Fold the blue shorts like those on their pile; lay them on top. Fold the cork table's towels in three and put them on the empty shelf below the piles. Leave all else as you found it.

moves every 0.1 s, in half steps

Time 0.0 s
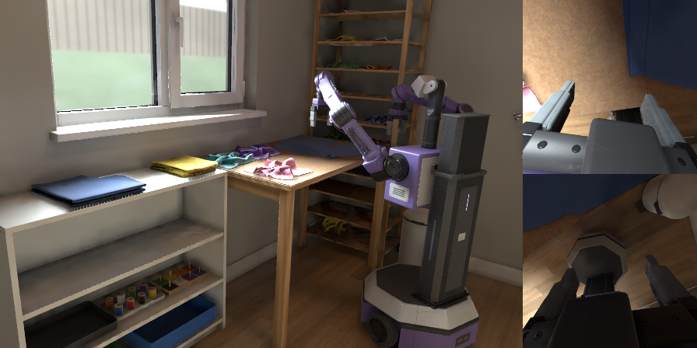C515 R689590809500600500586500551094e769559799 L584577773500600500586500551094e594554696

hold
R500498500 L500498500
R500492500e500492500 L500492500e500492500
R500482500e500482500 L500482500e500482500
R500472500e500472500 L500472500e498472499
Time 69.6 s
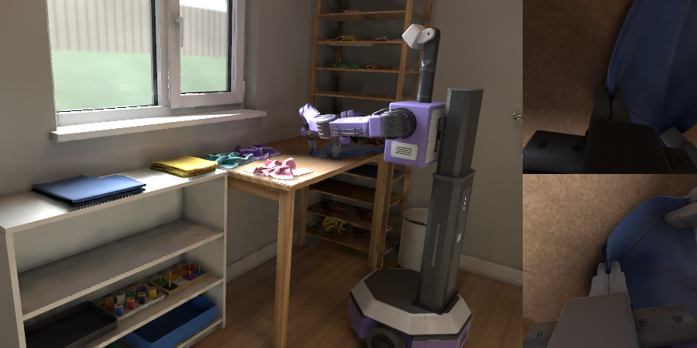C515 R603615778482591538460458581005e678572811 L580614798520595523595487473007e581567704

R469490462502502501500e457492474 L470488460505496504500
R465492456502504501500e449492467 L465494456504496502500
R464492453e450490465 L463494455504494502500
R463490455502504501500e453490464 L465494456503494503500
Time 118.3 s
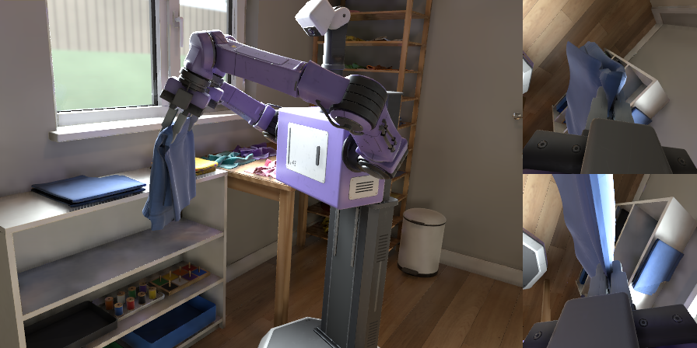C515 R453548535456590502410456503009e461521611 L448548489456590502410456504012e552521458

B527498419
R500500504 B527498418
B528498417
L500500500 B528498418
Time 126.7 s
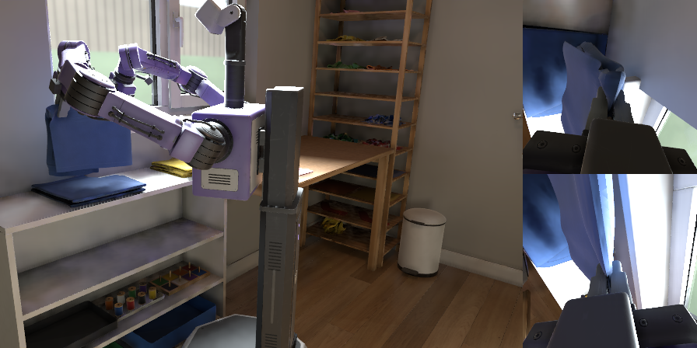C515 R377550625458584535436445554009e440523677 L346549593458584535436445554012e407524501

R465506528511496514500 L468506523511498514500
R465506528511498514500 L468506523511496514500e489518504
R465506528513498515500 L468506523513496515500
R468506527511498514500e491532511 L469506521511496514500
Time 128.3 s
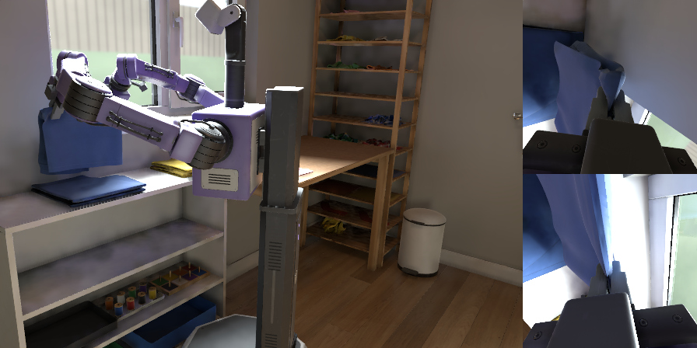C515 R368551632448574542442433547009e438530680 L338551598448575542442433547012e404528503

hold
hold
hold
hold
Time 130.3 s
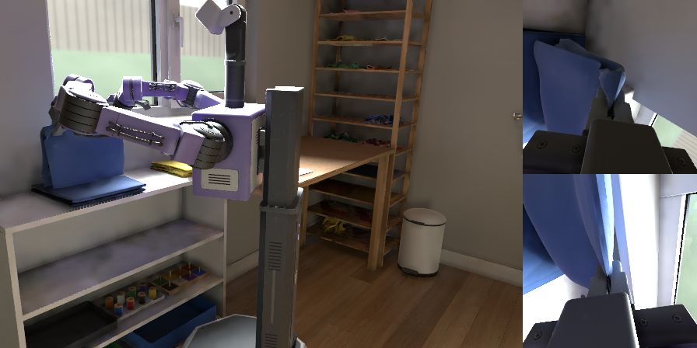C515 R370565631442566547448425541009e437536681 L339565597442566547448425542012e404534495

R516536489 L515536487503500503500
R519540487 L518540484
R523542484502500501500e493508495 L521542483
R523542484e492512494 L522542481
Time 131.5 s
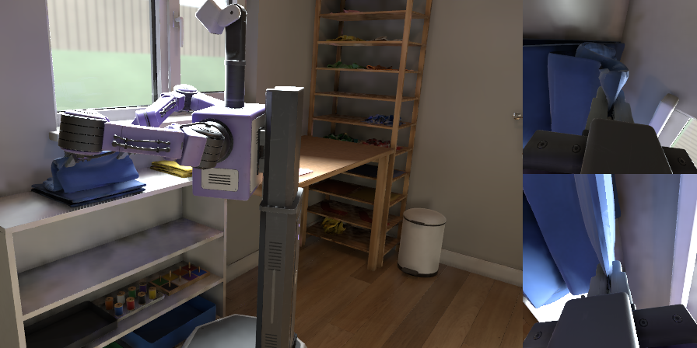C515 R383589621440564548450423540009e432540676 L352589587440564548450424540012e409544481

R529546478 L528548477
R527542479 L525544478
R526542481e487514481 L523542477
R525542483 L522542479
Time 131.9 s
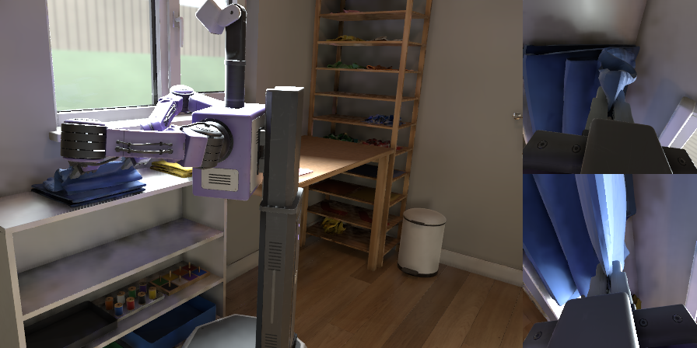C515 R387597617440564548450423540009e430540672 L357597583440564548450424540012e411548477

R525542483 L524542480
R523540482 L522540481
R516528488 L515528485
R510514493 L508514492
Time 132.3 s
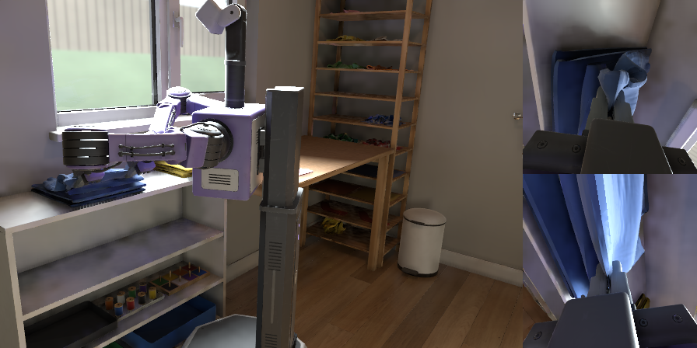C515 R391603614440564548450423540009e427542667 L360603580440564548450423540012e413551474

hold
hold
hold
R492480508497500497500 L489482504497500497500
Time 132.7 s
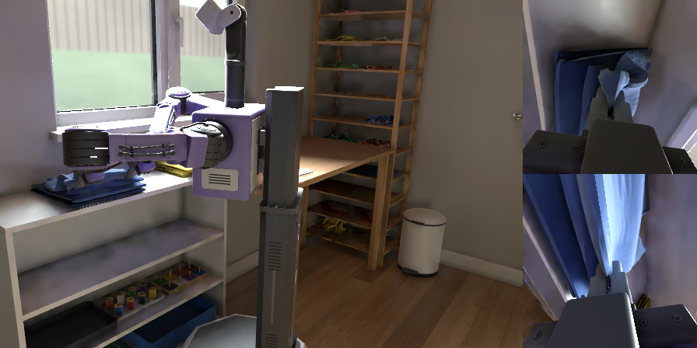C515 R391603614440564548450423540009e427542667 L360603580441564548450424540012e413551474

R485458515494500493500e515496531 L482462512493500495500e489480519
R478444521493500490500e520494539 L474448519492500492500
R477442523493500490500e520494535 L475446522492498492500
R475442522494500493500e519488530 L474444519492498492500
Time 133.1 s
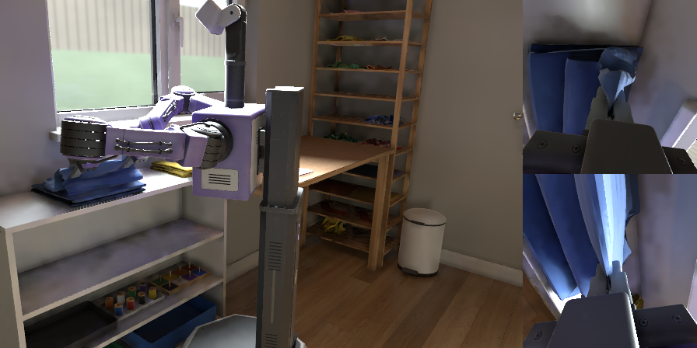C515 R387594617444570545446428543009e430541673 L356594584444569545446428543012e411547478

R476440520494500493500e519488530 L475444517493500490500
R475440522493500490500e518492528 L474442519493500490500
R474438524490500489500 L473442521491500490500
R472438525490500489500 L472444523490500489500
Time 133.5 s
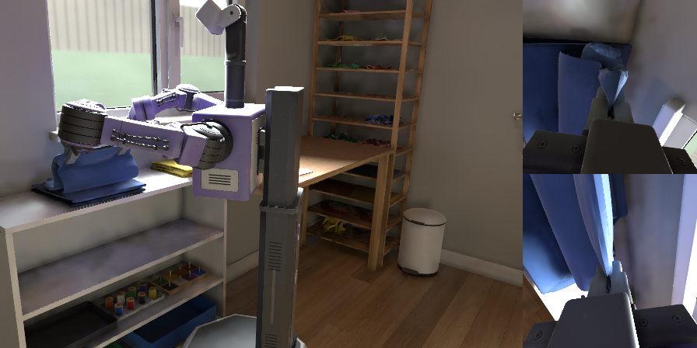C515 R382583621449575541441434547009e434539678 L351584587448575541442434547012e408540484

R472438525490500489500 L472444525490500487500
R472438525490500487500e511492514 L470442524490500487500
R472438525490500487500 L471442522490500487500
R472438525490500487500 L471444522490500489500
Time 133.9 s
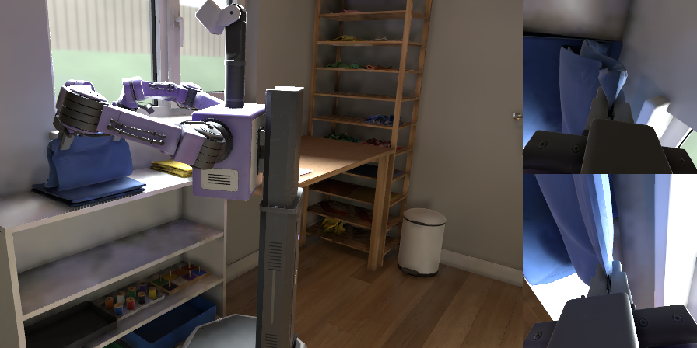C515 R377572625455582536436442551009e436537681 L346574591455582537436442551012e405533494

R473438525490500489500 L472444523488500488500e488476562
R473438525488500488500 L471444522488500488500e488480567
R473438525488500488500 L472448523489500486500
R472440525489500486500 L471450522489500486500
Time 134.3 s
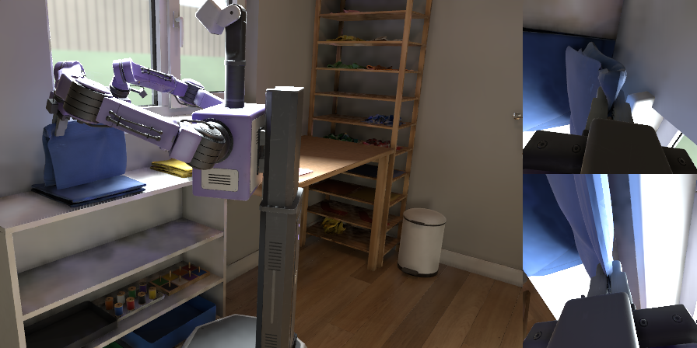C515 R371561629462587530432452555009e437534681 L341564596463588530432452555012e403529506

R472440523489500486500e498484486 L471450522489498486500
R474440524489500486500e495484482 L471448522488498488500
R474442524490500487500 L473450521490500489500
R478458521491500490500 L479464517491500491500
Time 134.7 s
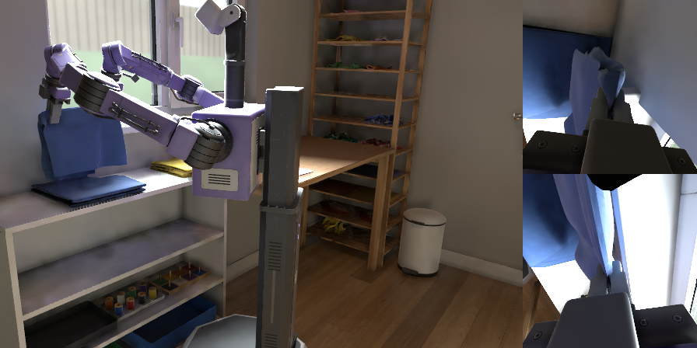C515 R366551634471592524428462558009e436531678 L336555600471592524428462558011e403526522

R485478515 L484482512493500495500
R488492512495500496500 L485494509495500496500
R489494510 L488498508
L491498505
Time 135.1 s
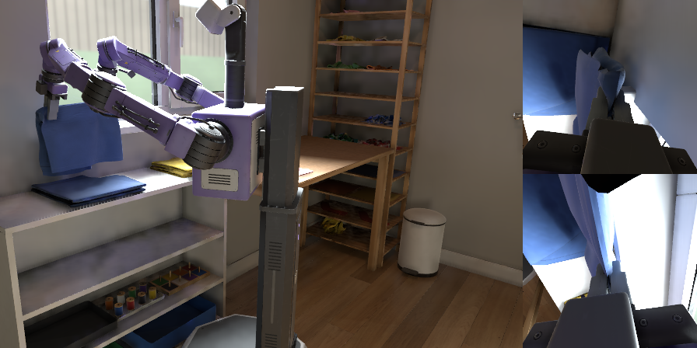C515 R364549636473594522427465559009e436530676 L333554602473594522427466559011e404526532

R498496504498500499500
hold
hold
hold
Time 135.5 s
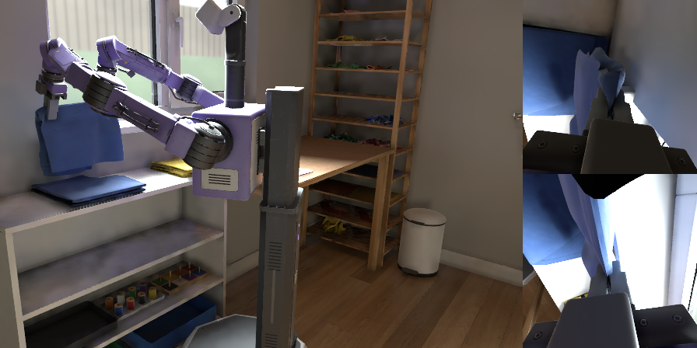C515 R364549636474594522427466559009e436530676 L333554602473594522427466559011e404526533

hold
hold
hold
hold
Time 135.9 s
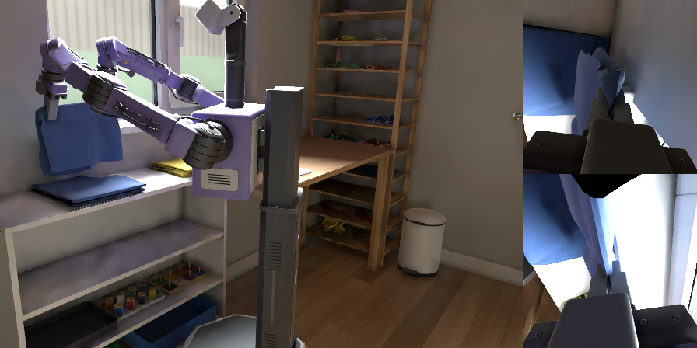C515 R363549636474594521427466559009e436530676 L333554602473594522427466559011e404526533

hold
hold
hold
hold
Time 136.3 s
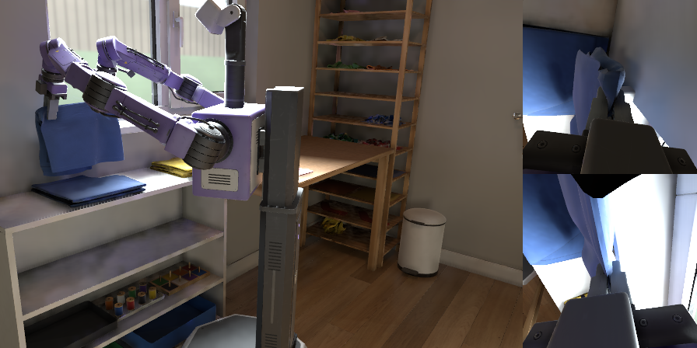C515 R363549636474594521427466559009e436530676 L333554602473594522427466559011e404526533

hold
hold
hold
hold
R500500500 L499500497
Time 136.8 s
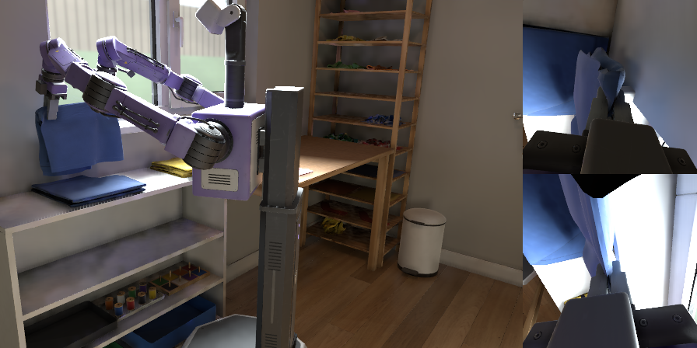C515 R363549636474594521427466559009e436530676 L333554602473594522427466559011e404526533

R500510500 L498512499
R500522500 L498524499
R501532503 L498534499
R499534502 L498536499
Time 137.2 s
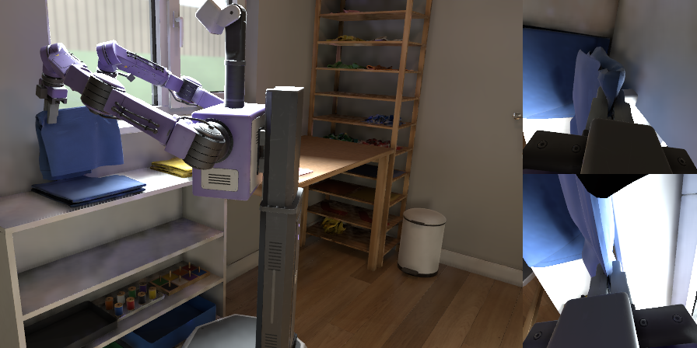C515 R363553636474594521427466559009e435532677 L333558603473594522427465559011e403527532

R501532503e497528512 L498536499
R503532499 L499534497
R512524492501500503500 L509526489e493510466
R523518484503500503500 L520518480503498503500e492504444
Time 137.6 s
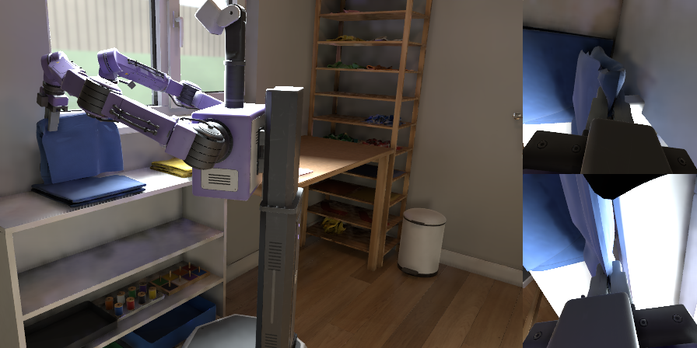C515 R364559635473594522427465559009e435536679 L333564602473594522427465559011e402529529

R530510476504500506500 L529512474504500506500
R534510473505500504500 L533512471504500506500
R533508475505500504500 L533512471504500506500
R532510477505500504500 L531514474505500504500
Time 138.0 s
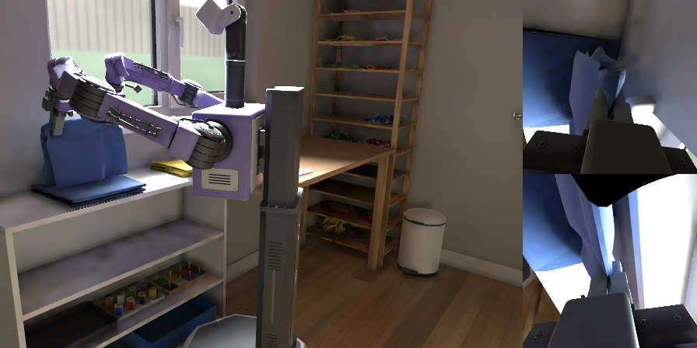C515 R370561631470592525428461558009e436535680 L339566597469592525428460558011e402528516

R529516478506500507500 L528518475506500507500
R529522478505500509500 L528522475506500507500
R529526480507500510500e502508505 L528524475506500507500e505512443
R529528480508500508500 L528526477508500508500
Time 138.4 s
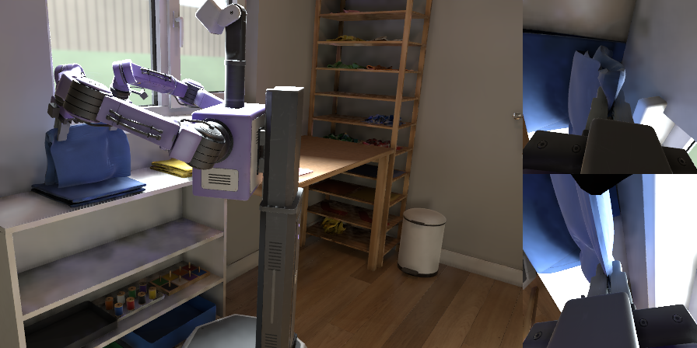C515 R375565627465589528431455556009e437535681 L344570593465589528430455556011e403529506

R527528479508500508500 L525526478508500508500
R527528479508500508500 L526528476507500510500
R529532480507500510500 L526530476507500510500
R529538478507500510500 L528534475509500510500
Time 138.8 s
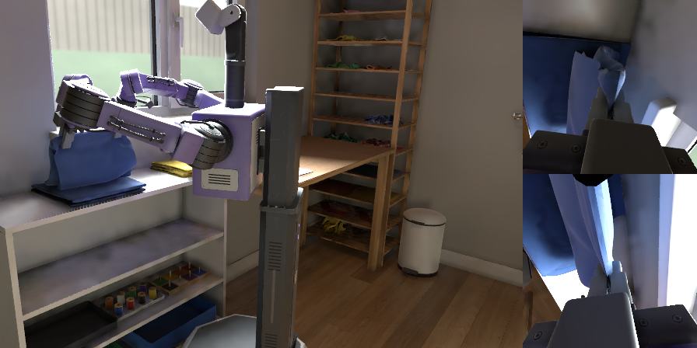C515 R380571623460586532433449554009e437535681 L349575589460586532433449554011e405531496

R529540480509500510500e493508495 L528538477509500510500
R527542479510500511500 L528540477509500510500
R528542477510500511500 L526540476510500511500
R527540479509500510500 L525536478510500511500
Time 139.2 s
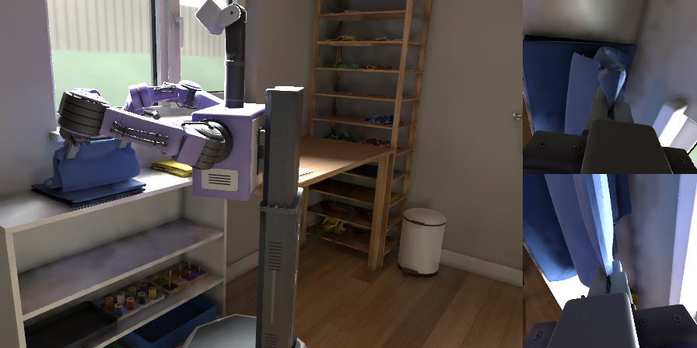C515 R385579619454581537437441551009e435536679 L354582585454581537437441551011e408535488

R521528487506500507500 L520524485e510522467
hold
hold
L500502500
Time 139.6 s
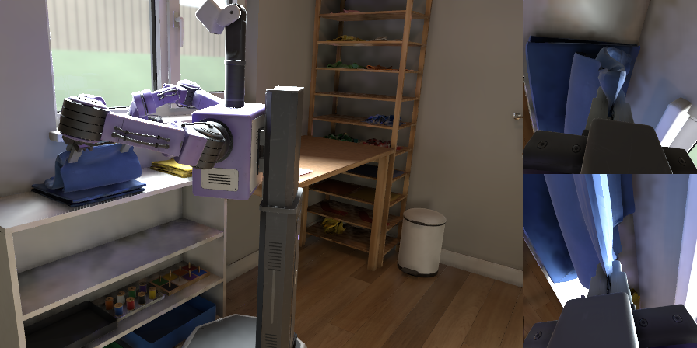C515 R386582618452579539438439550009e434536678 L355584584452579538438439550011e409537484

hold
hold
R510514493503500503500 L509514491503500503500
R516530488506500507500e489508486 L517528486506500507500
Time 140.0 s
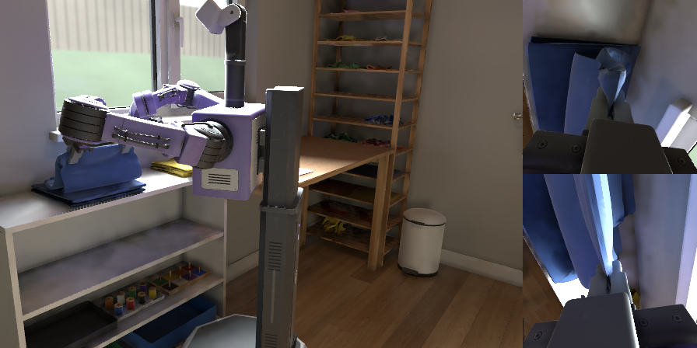C515 R387583617452578539439438549009e434536677 L356586584452578539439438549011e409538483

R523542482509498510500 L524538480509500510500
R524544480509500510500 L524538480510500511500
R524542480509500510500 L524538480509500510500
R523542482509500510500 L523538482509500510500
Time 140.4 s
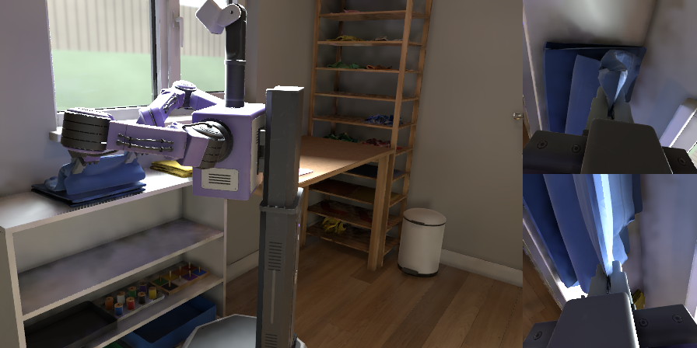C515 R391591614446573543443431546009e431536673 L360592580446573543443431546011e412542477

R522540486507500510500 L521534483507500510500
R518540488508500508500e484510471 L519534487508500508500
R516538489506500507500e485512474 L516532488508500508500
R516538489506500507500 L516534489508500508500
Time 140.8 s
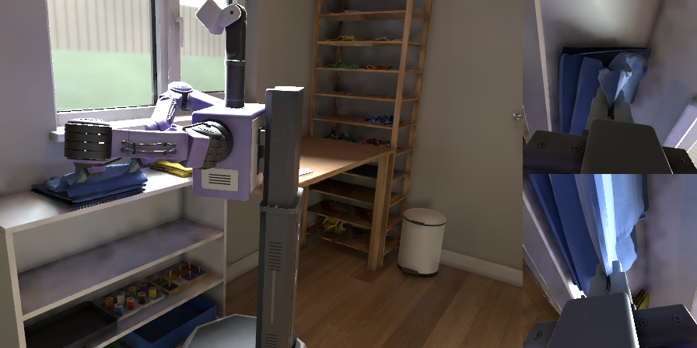C515 R394598611443568546447427543009e429537667 L363599577442568545447427542011e415547473

R516536489506500507500 L516532489506500507500
R516534489506500507500 L516532489507502505500
R511524494 L512522492
hold
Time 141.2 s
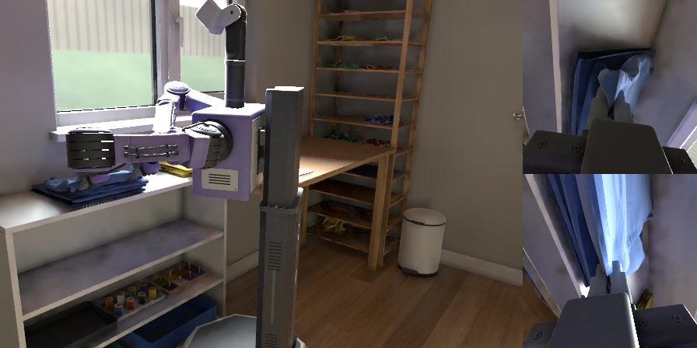C515 R396603609440564548450423540009e427537661 L366604576441565548450424540011e417551470

hold
hold
hold
R499492502493500490500 L498490499492500492500
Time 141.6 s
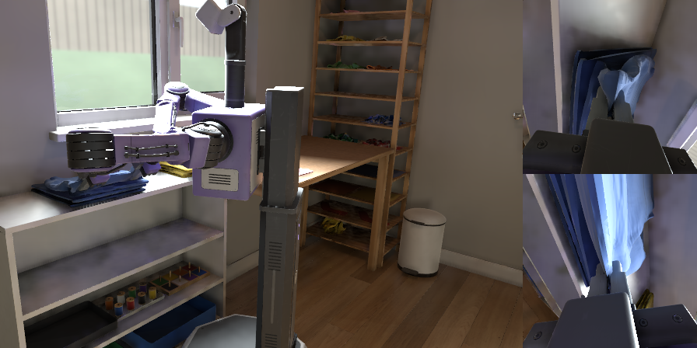C515 R396604609440565548450424541009e427537661 L366604576441565548449424541011e417551470

R498482504487500481500 L497482501486500483500
R497476507480500476500e515526559 L496474505480500476500
R496476509478500475500 L495474507478500475500
R495476507479500473500 L496472505478500475500e479462537
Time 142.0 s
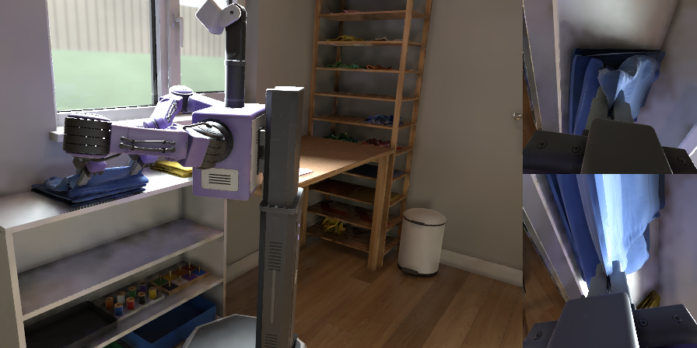C515 R396599610451578539439437549009e429541670 L365599577451578539439437549011e414544474

R496474505481500474500 L497472503480500476500e479470537
R496474505481500474500 L497474503481500474500e480468539
R495474507480500476500 L496474505481500474500e481466544
R495480507478500475500 L496476505479500473500
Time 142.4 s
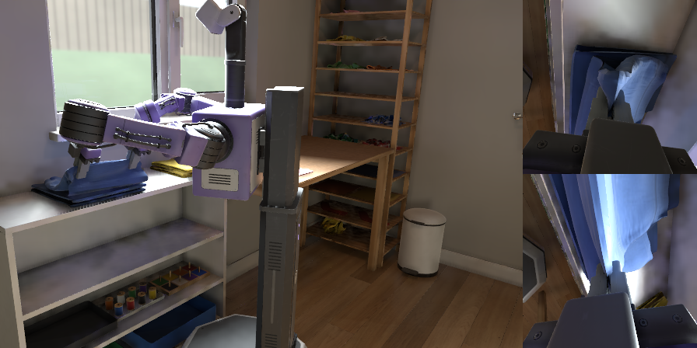C515 R395594611464589529431454556009e431543677 L364595577465589528431455556011e410538481

R495482507480500476500 L496478505480500476500
R496482505480500476500 L495482502480500476500
R497482503480500476500 L495482502482500477500
R496482505480500476500 L495482502482500477500
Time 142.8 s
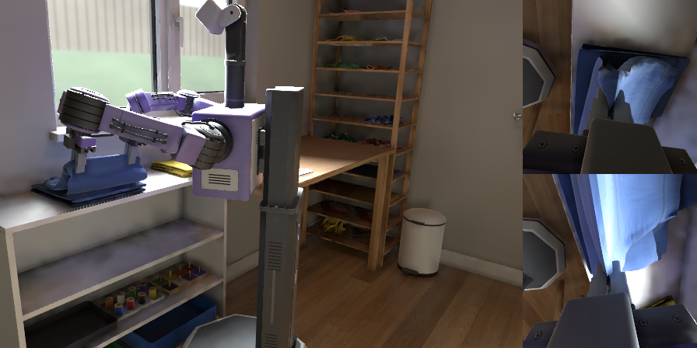C515 R394591612478596517425473560009e434545681 L363591578479596517425473560011e407533490

R496484505480500476500 L496482505481500478500
R497484507482500477500e506514511 L496482505479500478500e485486554
R498486505482500477500 L497484503481500478500
R499500502486500483500 L500500500486500483500
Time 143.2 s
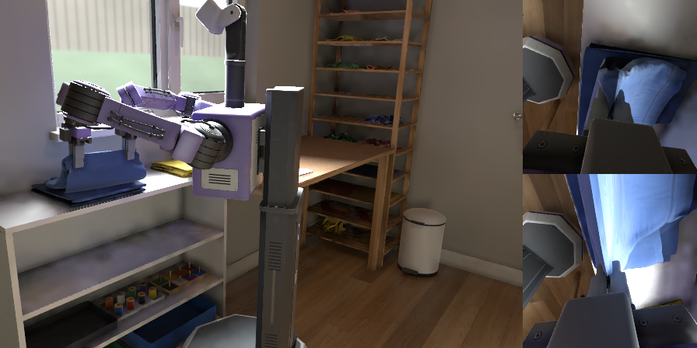C515 R393588613493600506422491563009e435547683 L362588579493600505423491563011e404530500

R503516499490500487500 L503516497492500488500
R506526496495500491500 L505526493494500493500
R509528495496500494500 L506528492496500494500
R509530495496500494500 L507530494496500494500
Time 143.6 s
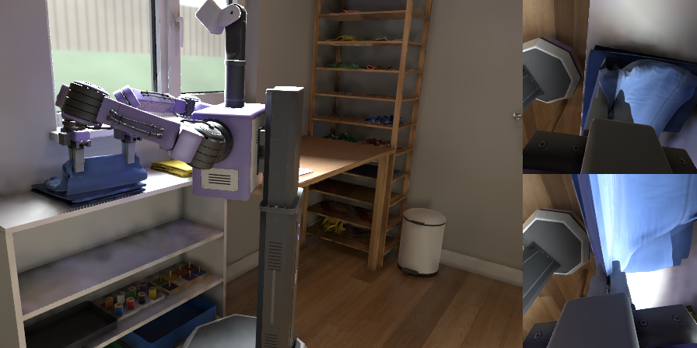C515 R394593612498600502422497563009e435550683 L363593578498600502422497563011e403531503

R508532497496500494500e500530504 L507530494496500494500
R505532498 L504530495
R504530500 L504532495
R503530499498500499500 L503532497
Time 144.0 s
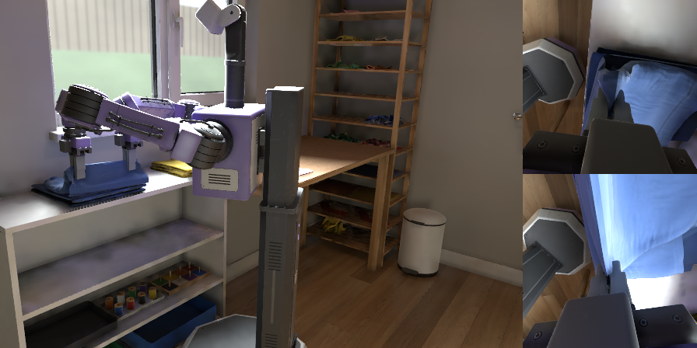C515 R394598611500600501422499563009e434554684 L364598578500600500422500563011e402532504

R503528499 L503528497e495516498
R503520499 L502520496e495514498
Le497510497
hold
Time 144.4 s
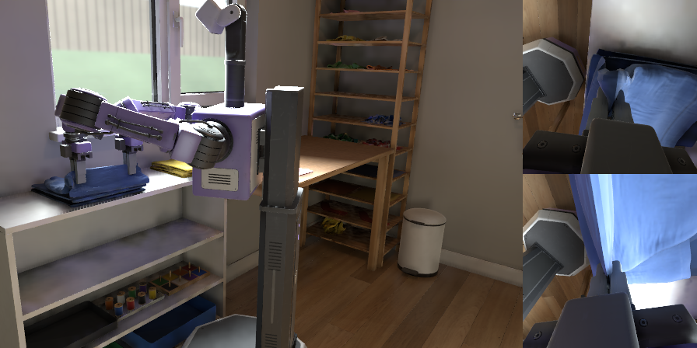C515 R395602611500600500422500563009e435557684 L364601577500600500422500563011e402534503

R501502503
hold
R501502503500498500518 L500502500498500499515
R502502501 L501502498
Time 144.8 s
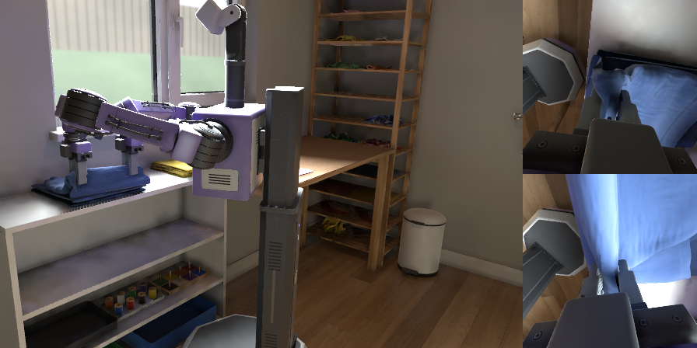C515 R395602611500600500422500562027e435557684 L364602577500600500422500563026e402535503

R503502499500500500516 L503502497500500500516
R504500495 L506500496
R504500495500500500515 L506500496500500500515
R504498495 L505500498
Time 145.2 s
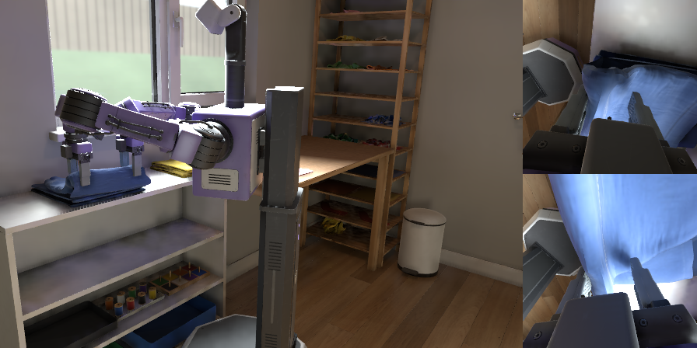C515 R395602610500600500422500562057e435557684 L365602577500600500422500563056e402534503

R505496498 L503498497500500500500
R506484496503500503500 L506484496503500503500
R507470494506500507500 L507468494506500507500
R508458492508500508500 L508456492508500508500
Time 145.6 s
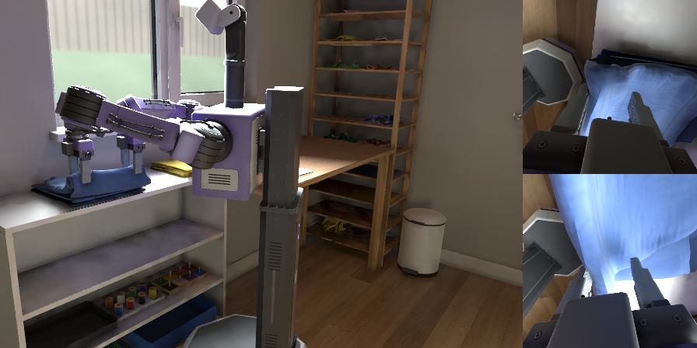C515 R396598610497600502422497562057e435554684 L365598576497600502422497563056e403533501

R508454492508500508500e497466492 L508454492508500508500e513486475
R507454494508500508500e498468490 L507456494506500507500e513488475
R510458493508500508486 L510460493505498509486e514490473
R521474483507500510500 L521474483507498510500
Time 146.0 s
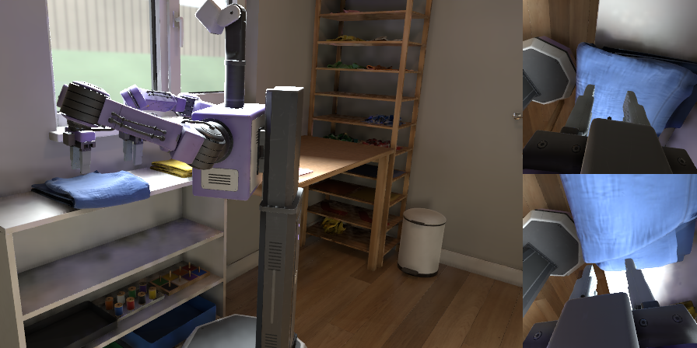C515 R398590609492599507422490562043e434548682 L367590575492599506422490562042e406530496

R535490472509500510486 L535490472510500511486
R545502463510500513500 L544500465510500511500
R546504461510500513486e488472468 L548504462510500511486
R548504462510500511500e487472466 L548504462510500511500
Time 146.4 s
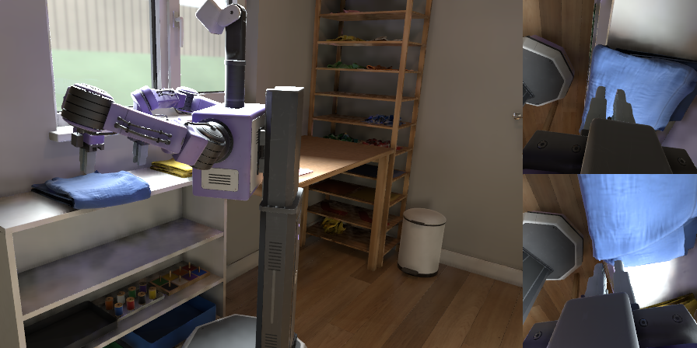C515 R406590602484598512424480561014e433542678 L375590568484598513423480561014e412531484

R544504465510500511500e485474460 L544506465510500511500
R530502476e491480472 L530504476
R514502489503500503500
hold
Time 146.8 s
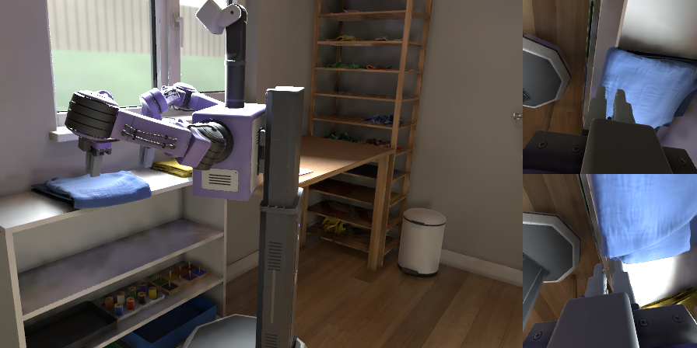C515 R411591598480597516425474560014e431538673 L380591564480597517424474560014e417534476

hold
hold
hold
hold
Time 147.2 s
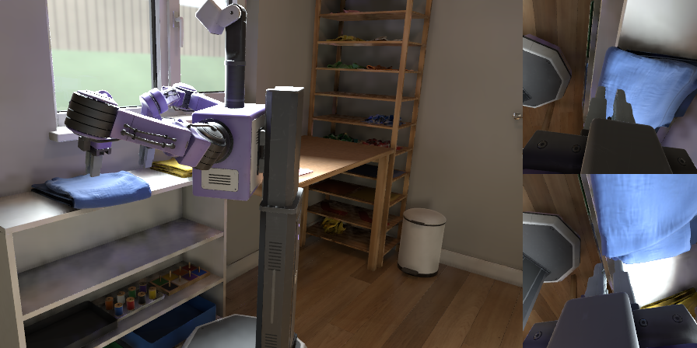C515 R411591598480597516425474560014e431538673 L380591564480597516424474560014e417533476

hold
hold
hold
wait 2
R501502498 L503502499
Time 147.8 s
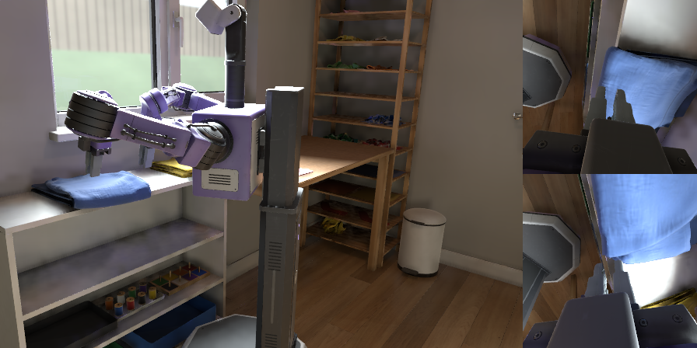C515 R411591598480597516425474560014e431538673 L380591564480597516424475560014e417533476

R506520492 L511520496
R513542482498500499500 L519542491498500499500
R518558475e482534481 L525558489
R517560472499500497500e480540480 L525560489
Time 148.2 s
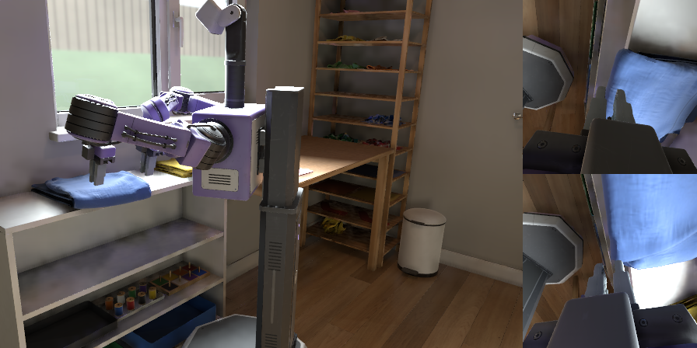C515 R413598595480597516424475560014e429541671 L383598563481597515424475560014e417535475

R511556481 L518554493
R504550491 L510550498e494522499
R500548496 L504548502e489522504
R499546497 L503548503e489522506
